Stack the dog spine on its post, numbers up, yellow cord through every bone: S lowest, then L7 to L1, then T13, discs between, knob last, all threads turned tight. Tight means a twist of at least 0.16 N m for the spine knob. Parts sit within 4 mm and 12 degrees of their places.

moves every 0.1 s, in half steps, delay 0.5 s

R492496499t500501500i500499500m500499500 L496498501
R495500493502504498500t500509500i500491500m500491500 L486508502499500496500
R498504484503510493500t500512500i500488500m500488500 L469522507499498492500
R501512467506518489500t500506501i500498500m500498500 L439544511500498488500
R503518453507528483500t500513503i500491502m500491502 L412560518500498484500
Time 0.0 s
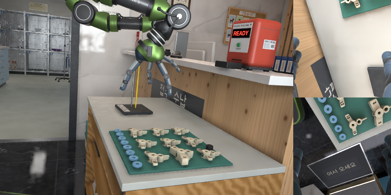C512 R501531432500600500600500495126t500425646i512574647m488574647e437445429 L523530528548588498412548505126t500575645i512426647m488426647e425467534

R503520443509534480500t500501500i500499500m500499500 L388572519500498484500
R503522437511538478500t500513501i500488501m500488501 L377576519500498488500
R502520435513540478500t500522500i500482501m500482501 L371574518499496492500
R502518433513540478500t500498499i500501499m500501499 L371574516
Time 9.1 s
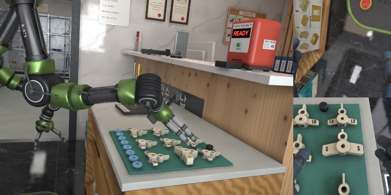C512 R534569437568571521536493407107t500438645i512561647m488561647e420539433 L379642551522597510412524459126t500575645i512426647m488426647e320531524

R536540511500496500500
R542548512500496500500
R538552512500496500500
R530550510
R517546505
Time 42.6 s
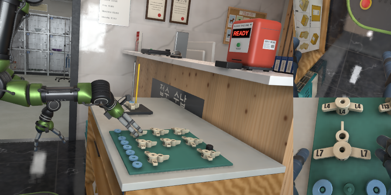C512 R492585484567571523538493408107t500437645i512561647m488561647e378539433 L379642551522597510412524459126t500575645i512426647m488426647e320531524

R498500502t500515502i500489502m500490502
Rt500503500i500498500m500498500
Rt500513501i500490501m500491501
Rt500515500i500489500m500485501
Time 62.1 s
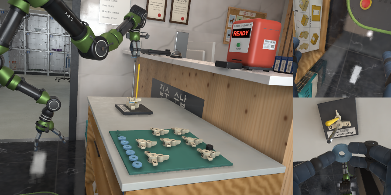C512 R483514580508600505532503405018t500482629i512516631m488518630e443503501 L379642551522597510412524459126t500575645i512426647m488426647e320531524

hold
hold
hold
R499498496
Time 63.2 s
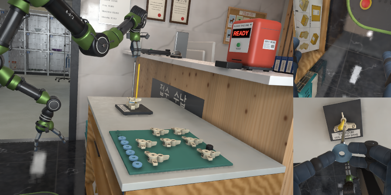C512 R484514586508599506532503405018t500482629i512516631m488518630e443501503 L379642551522597510412524458126t500575645i512426647m488426647e320531524

R506524501
R504526499502498498500
R502530498503498495500
R499536496507498493500
R497542494512498486500
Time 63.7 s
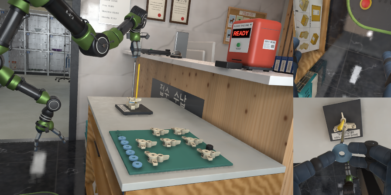C512 R484514586508599506532503405018t500482629i512516631m488518630e443501503 L379642551522597510412524459126t500575645i512426647m488426647e320531524

R495544497515498481500
R495548495519498479500
R497548494519498479500
R497550494519498479500
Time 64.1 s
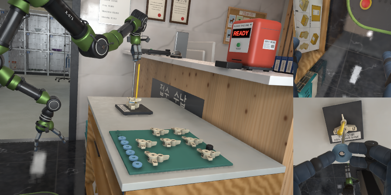C512 R485519587510599507533504406018t500482629i512516631m488518630e442503502 L379642551522597510412524459126t500575645i512426647m488426647e320531524

R497552494519498479500
R497572496
R497596496
R497616496
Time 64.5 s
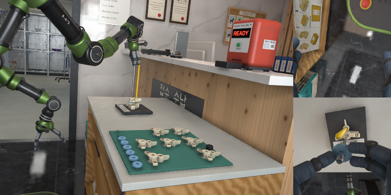C512 R485526587519597516534509407018t500482629i512516631m488518630e438510498 L379642551522597510412524459126t500575645i512426647m488426647e320531524

R498628498
R498632498
R497628496
R497610496
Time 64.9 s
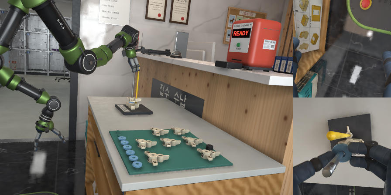C512 R485534586528593524536513408018t500482629i512516631m488518630e433519491 L379642551522597510412524458126t500575645i512426647m488426647e320531524

R499588496
R499560496
R499536496t500502499
R498518498t500501500i500499500m500499500
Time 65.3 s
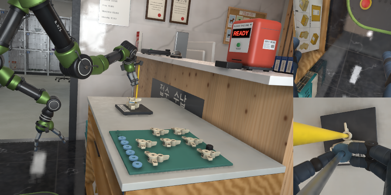C512 R485556587528593525536514408018t500482629i512516631m488518630e430524486 L379642551522597510412524459126t500575645i512426647m488426647e320531524

R498508498t500499500i500501500m500501500
R498502498t500498500i500503500m500503500
Rt500496500i500504500m500504500
Rt500494500i500507500m500505500
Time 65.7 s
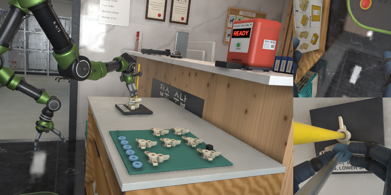C512 R485570586528593525537514408018t500482629i512516631m488518630e428525484 L379642551522597510412524459126t500575645i512426647m488426647e320531524

hold
hold
hold
hold
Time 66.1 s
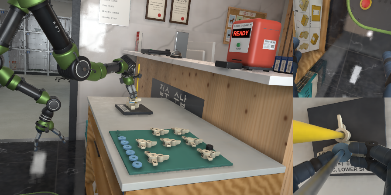C512 R485572586529593525537514408020t500481629i512518631m488519630e428525484 L379642551522597510412524459126t500575645i512426647m488426647e320531524

hold
R500490498
R500482498
R500474498
R500472498i500500499
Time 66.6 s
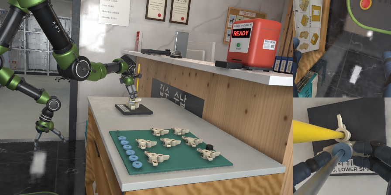C512 R485572586528593525537514408031t500476629i512524631m488523630e428526484 L379642551522597510412524459126t500575645i512426647m488426647e320531524

R500478498
hold
hold
R498496498
hold
